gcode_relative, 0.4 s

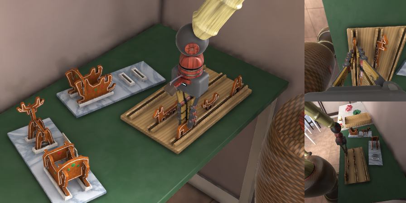R 381 179 70, 0 -7 -100, 100 -3 0, 7. Camera -186 1104 997, 47 -62 -63, -78 -63 4

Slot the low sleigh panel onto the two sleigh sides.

G91 G1 X26.9 Y0.6 Z63.4 A-0.1 B0.0 C6.5 S8.3
